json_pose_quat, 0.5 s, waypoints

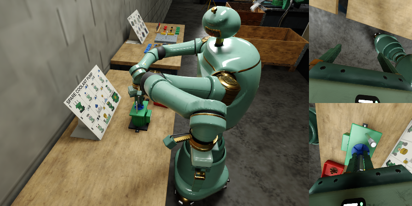R 466 54 161, 0 0 -100, 90 44 0, 19. L 205 580 360, 0 0 -100, 0 -100 0, 110. Base. Camera 299 899 853, 7 -78 -63, -99 -10 2
{"right": {"position": [0.466, 0.054, 0.161], "rotation": [0.001, 0.527, 0.850, 0.002], "gripper": 0.019}, "left": {"position": [0.205, 0.580, 0.360], "rotation": [0.001, 1.000, 0.000, 0.000], "gripper": 0.110}, "base": [0.000, 0.000, 0.000]}

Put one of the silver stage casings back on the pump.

{"right": {"position": [0.467, 0.054, 0.167], "gripper": 0.042}}
